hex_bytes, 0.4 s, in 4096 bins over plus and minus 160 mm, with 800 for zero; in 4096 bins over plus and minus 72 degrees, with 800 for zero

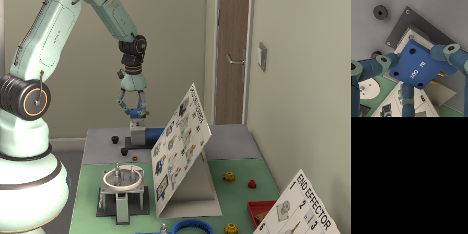R -146 743 1755, 0 100 1, 99 -1 15, 50, tips 0 -24 145, 36 17 146, -31 16 146. Base. Camera 878, 0 40 92, 100 0 0

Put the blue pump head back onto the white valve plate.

7FC801812800800800C0E800800800800800800800800800800800800
